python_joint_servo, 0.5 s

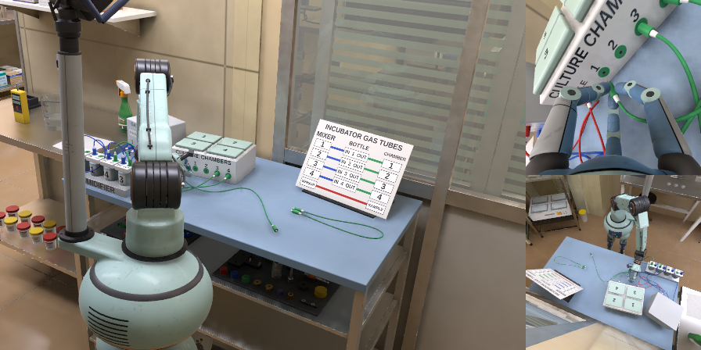R joints -37 50 106 53 -47 146, 582 271 45, 85 -7 -52, -52 -20 -83, 8, tips 0 -13 145, 9 6 145, -10 6 146. Torso joints 313. Base. Camera -1013 -704 897, 84 35 -42, 41 -91 5
arm.servo_j([-0.640, 0.881, 1.855, 0.933, -0.829, 2.540])
arm.gripper.move(0.008)
arm.move_thumb(0.000, -0.013, 0.145)
arm.move_index(0.009, 0.006, 0.145)
arm.move_middle(-0.010, 0.006, 0.146)
torso.move(0.313)
base.move(0.000, 0.000, 0.000)

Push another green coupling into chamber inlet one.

arm.servo_j([-0.631, 0.896, 1.835, 0.923, -0.831, 2.538])
arm.gripper.move(0.010)
arm.move_thumb(0.000, 0.001, 0.137)
arm.move_index(-0.018, -0.005, 0.125)
arm.move_middle(0.018, -0.006, 0.126)
